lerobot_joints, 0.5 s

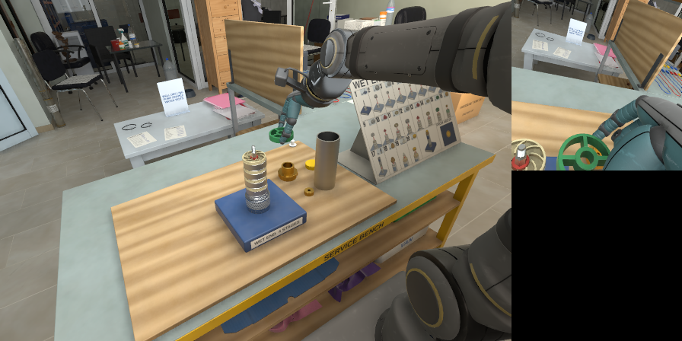R joints 24 -23 15 122 17 38 21, 441 6 1019, 21 36 -91, 87 -50 0, 31, tips 13 8 105, 13 67 105, 5 38 53. Torso joints 429. Base. Camera 7 295 1273, 74 -37 -56, -49 -87 -7
{"j1.pos": 24.3, "j2.pos": -23.0, "j3.pos": 15.4, "j4.pos": 122.1, "j5.pos": 17.2, "j6.pos": 37.9, "j7.pos": 20.9, "grip.pos": 39, "thumb_x.pos": 12.6, "thumb_y.pos": 8.3, "thumb_z.pos": 104.6, "index_x.pos": 12.9, "index_y.pos": 67.2, "index_z.pos": 105.4, "middle_x.pos": 5.1, "middle_y.pos": 37.6, "middle_z.pos": 52.6, "t1.pos": 429.3, "forward.pos": 0.0, "left.pos": 0.0, "turn_left.pos": 0.0}

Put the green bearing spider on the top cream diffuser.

{"j1.pos": 27.2, "j2.pos": -20.4, "j3.pos": 28.6, "j4.pos": 118.6, "j5.pos": 10.7, "j6.pos": 36.0, "j7.pos": 36.4, "grip.pos": 20, "thumb_x.pos": 12.9, "thumb_y.pos": 18.5, "thumb_z.pos": 103.8, "index_x.pos": 13.6, "index_y.pos": 57.5, "index_z.pos": 104.4, "middle_x.pos": 5.1, "middle_y.pos": 37.6, "middle_z.pos": 52.5, "t1.pos": 429.3, "forward.pos": 0.0, "left.pos": 0.1, "turn_left.pos": 0.0}
